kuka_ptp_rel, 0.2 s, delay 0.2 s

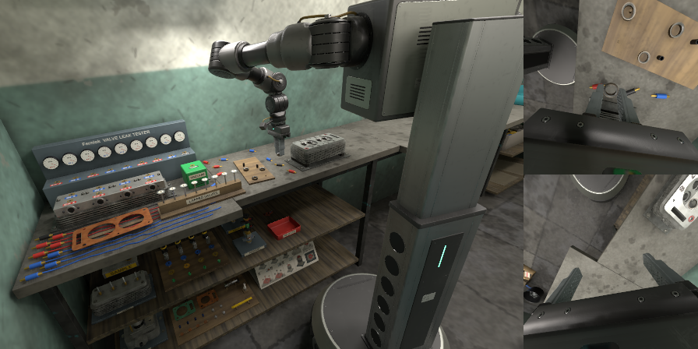R joints 123 35 -127 123 -62 14 -158, 450 -261 1102, 0 0 -100, 48 88 0, 110. L joints 86 41 -115 112 -66 -10 84, 428 284 904, -6 -1 -100, 96 26 -6, 25. Torso joints 838. Base. Camera -598 596 1341, 87 -19 -45, -24 -97 -6

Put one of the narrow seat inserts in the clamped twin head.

R: PTP_REL {A1 -0.13, A2 0.07, A3 -0.08, A4 -0.12, A5 0.05, A6 -0.10, A7 -0.19}
L: PTP_REL {A1 0.54, A2 -6.23, A3 1.93, A4 -5.49, A5 -1.55, A6 5.04, A7 1.27}
L: GRIP(19.4)
